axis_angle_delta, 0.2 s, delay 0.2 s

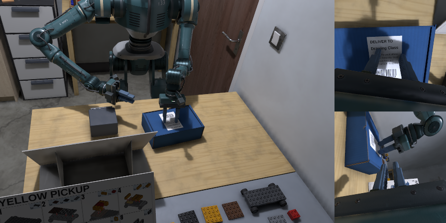R 433 -110 143, 58 81 -1, 1 1 100, 14. L 541 54 98, 24 -1 -97, -10 -100 -1, 42. Base. Camera 1382 -255 926, -71 24 -66, 22 97 12

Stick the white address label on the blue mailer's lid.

right position: 0.1 -1.8 0.5; rotation: 0.71 -0.54 0.45 0.2
left position: -0.8 -0.2 -0.7; rotation: 0.46 0.80 0.39 0.2
base: 0.0 0.0 0.0
